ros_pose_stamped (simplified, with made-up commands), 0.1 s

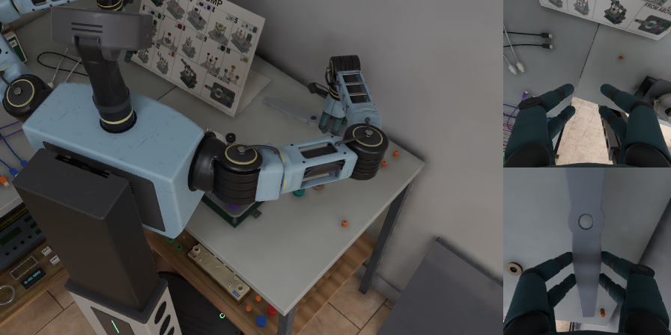R 539 -314 63, 1 0 -100, 99 -13 1, 32, tips 18 -24 130, 19 24 131, -19 22 130, -19 -22 130. L 398 246 260, 0 0 -100, 0 -100 0, 36, tips 19 26 131, 19 -26 131, -19 -26 131, -19 26 131. Base. Camera -469 -499 1230, 54 24 -81, 40 -92 0
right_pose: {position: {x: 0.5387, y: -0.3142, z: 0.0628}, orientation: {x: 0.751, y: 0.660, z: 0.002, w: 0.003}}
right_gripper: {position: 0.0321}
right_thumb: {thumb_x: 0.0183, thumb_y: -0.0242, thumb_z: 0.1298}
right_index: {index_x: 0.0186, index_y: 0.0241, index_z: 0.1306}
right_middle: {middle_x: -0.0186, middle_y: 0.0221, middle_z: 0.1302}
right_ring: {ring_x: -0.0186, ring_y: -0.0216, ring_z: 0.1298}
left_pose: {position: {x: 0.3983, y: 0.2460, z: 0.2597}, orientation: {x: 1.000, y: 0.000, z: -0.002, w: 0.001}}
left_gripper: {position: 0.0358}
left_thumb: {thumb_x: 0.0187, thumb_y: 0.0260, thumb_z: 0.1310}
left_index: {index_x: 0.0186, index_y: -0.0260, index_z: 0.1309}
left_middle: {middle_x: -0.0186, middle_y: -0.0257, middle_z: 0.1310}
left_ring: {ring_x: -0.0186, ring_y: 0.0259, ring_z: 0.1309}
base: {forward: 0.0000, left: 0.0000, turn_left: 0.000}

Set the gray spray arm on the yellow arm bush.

right_pose: {position: {x: 0.5310, y: -0.3111, z: 0.1075}, orientation: {x: 0.779, y: 0.627, z: 0.002, w: -0.001}}
right_gripper: {position: 0.0171}
right_thumb: {thumb_x: 0.0183, thumb_y: -0.0002, thumb_z: 0.1201}
right_index: {index_x: 0.0186, index_y: -0.0129, index_z: 0.1106}
right_middle: {middle_x: -0.0186, middle_y: -0.0119, middle_z: 0.1122}
right_ring: {ring_x: -0.0186, ring_y: 0.0115, ring_z: 0.1129}
left_pose: {position: {x: 0.3981, y: 0.2462, z: 0.2597}, orientation: {x: 1.000, y: 0.000, z: -0.002, w: 0.002}}
left_gripper: {position: 0.0359}
left_thumb: {thumb_x: 0.0187, thumb_y: 0.0256, thumb_z: 0.1309}
left_index: {index_x: 0.0186, index_y: -0.0261, index_z: 0.1309}
left_middle: {middle_x: -0.0186, middle_y: -0.0255, middle_z: 0.1309}
left_ring: {ring_x: -0.0186, ring_y: 0.0252, ring_z: 0.1310}
base: {forward: -0.0002, left: 0.0000, turn_left: 0.000}
